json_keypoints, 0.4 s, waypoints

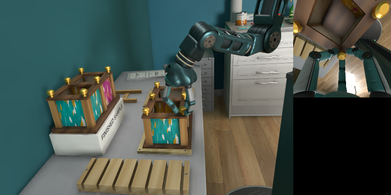R 73 394 156, 0 -1 -100, -45 -89 1, 26, tips 0 -22 152, 19 11 153, -18 10 152. Base. Camera -560 735 525, 86 -30 -40, -37 -92 -11
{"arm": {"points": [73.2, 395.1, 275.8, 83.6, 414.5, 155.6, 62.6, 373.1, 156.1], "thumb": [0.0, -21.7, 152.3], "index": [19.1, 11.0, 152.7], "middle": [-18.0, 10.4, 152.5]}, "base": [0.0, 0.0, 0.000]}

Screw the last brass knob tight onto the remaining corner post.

{"arm": {"points": [73.9, 395.3, 275.6, 83.1, 403.7, 155.6, 64.3, 385.8, 155.7], "thumb": [0.0, -12.6, 148.4], "index": [7.1, 3.9, 146.6], "middle": [-6.0, 3.8, 146.4]}}
